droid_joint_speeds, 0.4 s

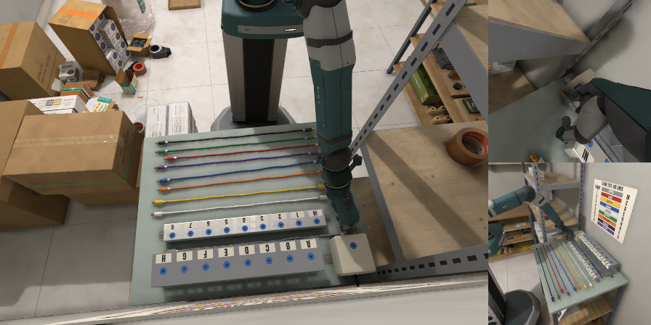R joints -21 67 80 -5 0, 680 249 25, 2 1 -100, 94 35 2, 30, tips 17 26 106, 21 99 126, 6 43 75. Torso joints 707. Base. Camera 884 -10 827, -44 -3 -90, -1 100 -3

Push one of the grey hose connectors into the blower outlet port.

[-0.01, -0.11, 0.31, -0.20, 0.01, 0.60, 0.000, 0.000, 0.000, -0.003, 0.032, -0.014, 0.000, 0.000, 0.000, 0.000, 0.000, 0.000, 0.000]
